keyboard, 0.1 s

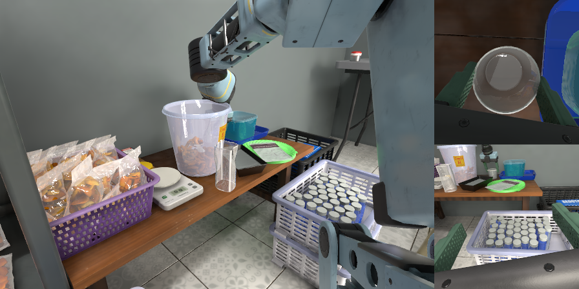R 688 264 552, -77 7 64, 62 -18 76, 110. L -11 353 997, -17 95 27, 83 -1 56, 73. Base. Camera 410, 0 37 93, 100 0 0

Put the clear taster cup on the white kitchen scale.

L> r9 w2 x4
